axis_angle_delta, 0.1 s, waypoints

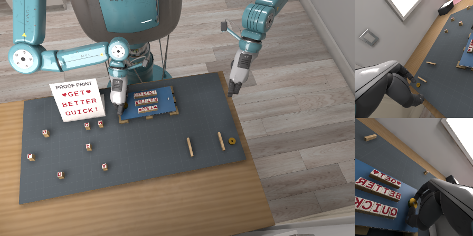R 398 -87 30, 1 0 -100, 93 -37 1, 10, tips 16 30 106, 18 64 108, 6 45 63. L 480 270 185, 0 0 -100, -91 41 0, 22, tips 15 -21 124, 15 -73 125, 6 -43 74. Base. Camera 868 -30 876, -41 14 -90, 22 97 5

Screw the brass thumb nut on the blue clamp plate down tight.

right position: 0.0 -0.2 0.0; rotation: -0.33 0.76 -0.56 0.3; gripper: 1.2; thumb: 0.0 -0.2 0.0; index: 0.0 0.2 0.0; middle: 0.0 0.0 0.0
left position: 0.1 0.0 0.0; gripper: 2.2; thumb: 0.0 0.0 0.0; index: -0.1 0.1 0.0; middle: 0.0 0.0 0.0
base: 0.0 0.0 0.0
